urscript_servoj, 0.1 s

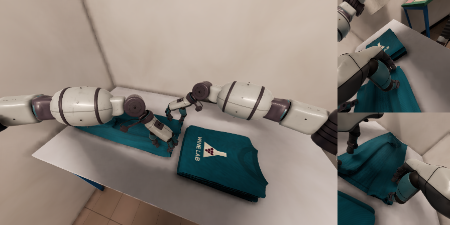R joints 106 35 -88 96 94 -49 -26, 716 43 51, 0 3 -100, 15 99 3, 41, tips 22 27 153, 30 88 155, 6 89 155. L joints 108 57 -95 123 102 -50 -42, 518 85 52, -1 -3 -100, 16 99 -3, 42, tips 21 -27 153, 30 -89 154, 6 -89 154. Torso joints 405. Base. Head 9 43. Camera 229 13 561, 72 11 -68, 15 -99 0
servoj([1.8573, 0.6029, -1.5403, 1.6819, 1.6442, -0.8623, -0.4460]) # right
rq_move(168) # right
set_thumb([0.022, 0.027, 0.153]) # right
set_index([0.030, 0.088, 0.155]) # right
set_middle([0.006, 0.089, 0.155]) # right
servoj([1.8881, 0.9898, -1.6563, 2.1522, 1.7831, -0.8743, -0.7351]) # left
rq_move(166) # left
set_thumb([0.021, -0.027, 0.153]) # left
set_index([0.030, -0.089, 0.154]) # left
set_middle([0.006, -0.089, 0.154]) # left
set_torso([0.405])
set_base([0.000, 0.000, 0.0000])
set_head([0.1491, 0.7505])

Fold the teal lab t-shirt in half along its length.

servoj([1.8378, 0.5992, -1.5422, 1.6721, 1.6332, -0.8515, -0.4553]) # right
rq_move(167) # right
set_thumb([0.021, 0.028, 0.153]) # right
servoj([1.8665, 0.9877, -1.6621, 2.1441, 1.7659, -0.8619, -0.7446]) # left
rq_move(165) # left
set_thumb([0.022, -0.027, 0.153]) # left
set_base([0.000, 0.000, -0.0004])
set_head([0.1476, 0.7514])
